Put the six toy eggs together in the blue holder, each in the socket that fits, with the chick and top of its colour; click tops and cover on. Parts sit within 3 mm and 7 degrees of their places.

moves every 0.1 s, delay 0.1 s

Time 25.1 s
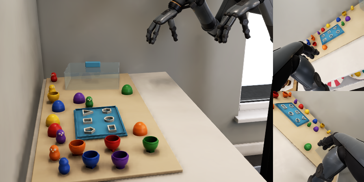C520 R529582642500600499407500463096t517487622i529606624m506607625r482607621e604582707 L584561559499600500593501538096t517513622i529394623m506393625r482393621e654585586

hold
R508493504
R520483510
R528476514
R530475515
R525479513
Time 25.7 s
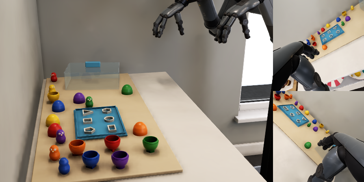C520 R538574647499600499407499463096t517487622i529606623m506607625r482607621e606582708 L584561559499600500593501538096t517513622i529394623m506393625r482393621e654585586

R518484510e505502497
R514487507e512507479
R513487505500500500500e527512446
R512490504e531509436
R508496502501500499500e517503462
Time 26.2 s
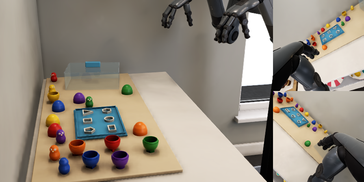C520 R548566652499600498407499463096t517487622i529606623m506607625r482607621e617586691 L584561559499600500593501538096t517513622i529394623m506393625r482393621e654585586

Re504500489
hold
hold
hold
R501499499
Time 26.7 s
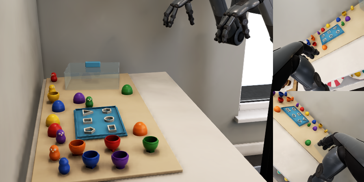C520 R548566652500600499407500463096t517487622i529606623m506607625r482607621e618586688 L584561559499600500593501538096t517513622i529394623m506393625r482393621e654585586

R502499498
hold
hold
hold
B501500493
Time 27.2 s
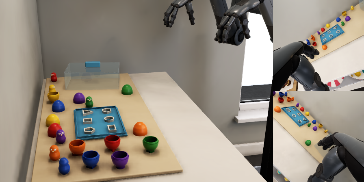C520 R548565652500600499407500463096t517487622i529606623m506607625r482607621e618586688 L584561559499600500593501538096t517513622i529394623m506393625r482393621e654585586

B504500479
Re504500491 B508500462
R498501502 B510500448
L497500502 B512499438
R499500502 B513499432
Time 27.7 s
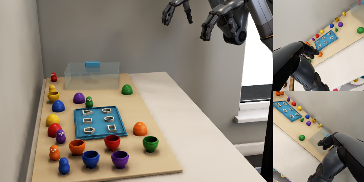C520 R546565665500600500403500474096t517487622i529606623m506607625r482607621e620586689 L571561568499600500597501526096t517513622i529394623m506393625r482393621e645585586

B514499431
L500500501 B513499433
L500500500 B512499437
B511499446
B509500458
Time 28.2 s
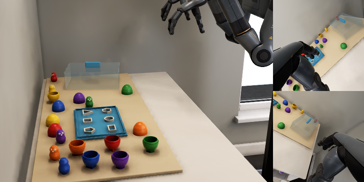C520 R547565693500600500400500500096t517487622i529606623m506607625r482607621e625586698 L546561594499600501600501501096t517513622i529394623m506393625r482393621e622585592

L501500499 B505500474
B502500489
R501499497e500500509 L503499497 B501500498
Re500500509 B501500499
R500500500 B501500497
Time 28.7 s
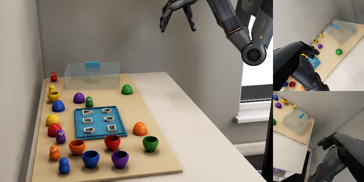C520 R549565700500600500400500507096t517487622i529606623m506607625r482607621e627586702 L541560601499600501600501494096t517513622i529394623m506393625r482393621e615585595

B501500494
L499500501 B501500492
B501500490
B502500489
B502500488
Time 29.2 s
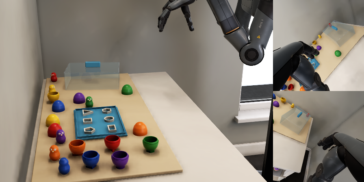C520 R549565703500600500400500509096t517487622i529606623m506607625r482607621e628586703 L539560604499600501600501491096t517513622i529394623m506393625r482393621e613585596

B503500487
B503500486
B503500485
B503500485
B503500484
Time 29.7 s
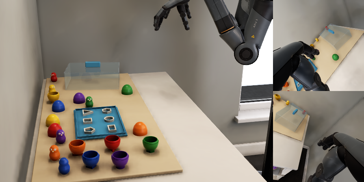C520 R551565708500600500401500514096t517487622i529606623m506607625r482607621e629586704 L535561610499600501599501486096t517513622i529394623m506393625r482393621e609585598

B503500483
B503500483
B504500483
B504500483
B503500482
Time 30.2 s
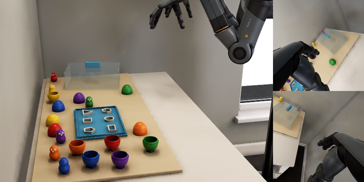C520 R553565715500600500402500521096t517487622i529606623m506607625r482607621e631586706 L531560618499600501598501480096t517513622i529394623m506393625r482393621e605585601

B503500483
B503500484
B503500485
B503500485
B503500486
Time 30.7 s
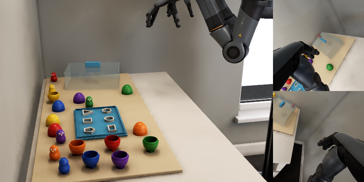C520 R556565721500600500404500527096t517487622i529606623m506607625r482607621e633586707 L528560626499600501596501473096t517513622i529394623m506393625r482393621e600585604

B503500487
B503500488
B502500489
B501500491
B501500493
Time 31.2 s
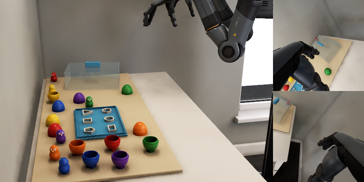C520 R558565726500600500405500531096t517487622i529606623m506607625r482607621e635586708 L526561632499600501595501469096t517513622i529394623m506393625r482393621e596585607

B501500494
B501500496
B501500498
hold
B500500500
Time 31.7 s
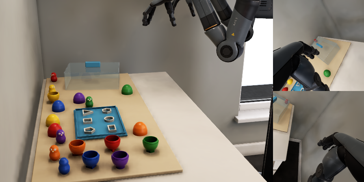C520 R559565727500600500406500533096t517487622i529606623m506607625r482607621e635586709 L525560634499600501595501467096t517513622i529394623m506393625r482393621e595585608

B500500499
hold
B500500498
B501500497
B501500496
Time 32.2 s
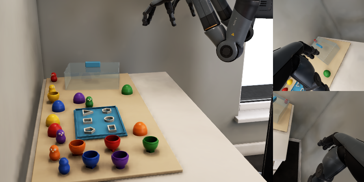C520 R559565728500600500406500533096t517487622i529606623m506607625r482607621e636586709 L525560634499600501594501467096t517513622i529394623m506393625r482393621e595585608

B501500496
B501500495
B501500495
B501500494
B501500494
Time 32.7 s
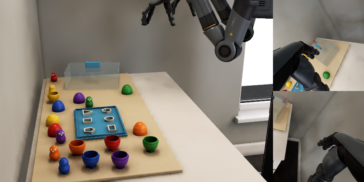C520 R560565730500600500406500535096t517487622i529606623m506607625r482607621e636586709 L524560637499600501594501465096t517513622i529394623m506393625r482393621e593585610

B501500494
B501500494
B501500493
B502500492
B502500492
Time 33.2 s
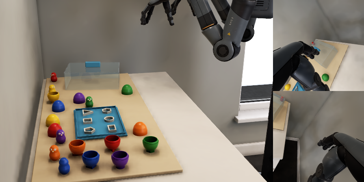C520 R561565732500600500407500537096t517487622i529606623m506607625r482607621e637586710 L523560640499600501593501463096t517513622i529394623m506393625r482393621e592585611

B502500492
B501500492
B501500491
B502500491
B502500491
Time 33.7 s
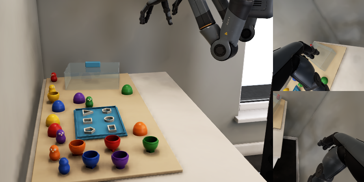C520 R563565735500600500408500540096t517487622i529606623m506607625r482607621e638586710 L522560644499600501592501460096t517513622i529394623m506393625r482393621e590585613

B502500492
B500500502
hold
hold
hold
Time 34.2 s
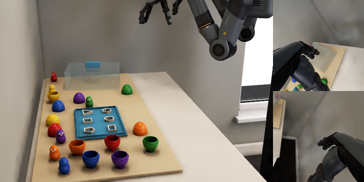C520 R564565735500600500409500541096t517487622i529606623m506607625r482607621e638586710 L522560645499600501591501459096t517513622i529394623m506393625r482393621e589585614

hold
hold
hold
hold
hold
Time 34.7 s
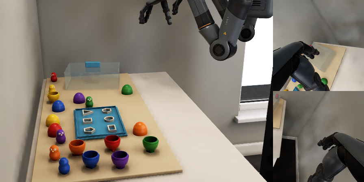C520 R563565735500600500409500541096t517487622i529606623m506607625r482607621e638586710 L522561645499600501591501459096t517513622i529394623m506393625r482393621e589585614

hold
hold
hold
hold
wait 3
B499500503
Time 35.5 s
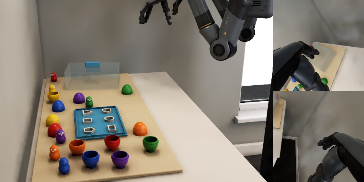C520 R564565735500600500409500541096t517487622i529606623m506607625r482607621e638586710 L522560645499600501591501459096t517513622i529394623m506393625r482393621e589585614

B499500507
B498500510
B498500509
B501500497
B501500490
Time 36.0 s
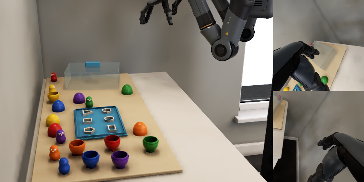C520 R562565733500600500408500539096t517487622i529606623m506607625r482607621e638586710 L523560642499600501592501461096t517513622i529394623m506393625r482393621e591585612

B500500485
B499500482
B498500475
Re498500493 L501499500 B497500468
B497500462
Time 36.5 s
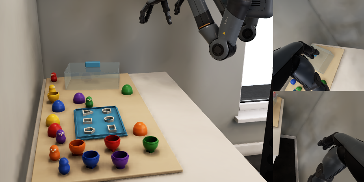C520 R567565738500600500410500544096t517487622i529606623m506607625r482607621e641586710 L522561649500600501590501456096t517513622i529394623m506393625r482393621e589585615

R501500501 B497500456
B496500451
B496500446
L501500500 B496500440
B495500435
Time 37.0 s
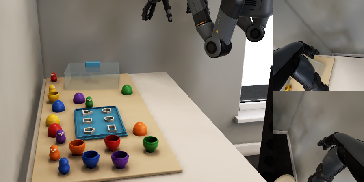C520 R586565749500600500419500559096t517487622i529606623m506607625r482607621e653586707 L526560669500600501581501441096t517513622i529394623m506393625r482393621e586585624

R501500500 B494500431
B494500428
Re497500497 B494500424
B494500421
L500500500 B494501419
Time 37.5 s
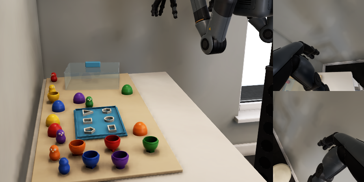C520 R617565759500600500438500578096t517487622i529606623m506607625r482607621e670586700 L538561698500600501563501422096t517513622i529394623m506393625r482393621e584585639

B493501416
B493501416
L501499500 B494501416
B494501416
L500500500 B493501416
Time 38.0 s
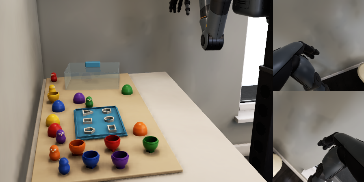C520 R659565759499600500468500595096t517487622i529606623m506607625r482607621e690586684 L564560729500600501532501405096t517513622i529394623m506393625r482393621e587585660

R500500500 B493501418
B494501420
B494501422
B494501425
B494501429
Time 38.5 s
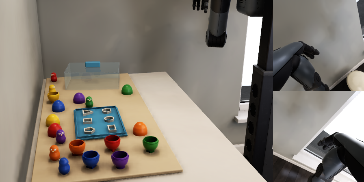C520 R692565749499600500495500600096t517487622i529606623m506607625r482607621e700586670 L592560746500600501505501400096t517513622i529394623m506393625r482393621e594585671

B495501434
L499500499 B496501438
B496501442
R499500501 B496500447
B496500453
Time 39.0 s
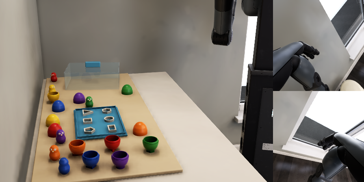C520 R717565732500600500521500598096t517487622i529606623m506607625r482607621e705586654 L621560754501600501480501402096t517513622i529394623m506393625r482393621e604585681

B497500459
L499500500 B497500464
B498500471
L499500500 B499500478
B499500484
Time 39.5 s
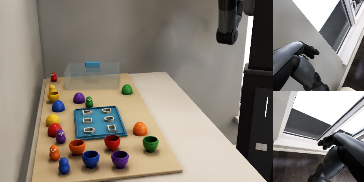C520 R730565719500600501535500594096t517487622i529606623m506607625r482607621e707586644 L638560755501600501465501406096t517513622i529394623m506393625r482393621e610585686

R499500501e511500497 B499500491
L499500500 B499500499
B495500509
B488500520
R498499499e493500503 B481500534
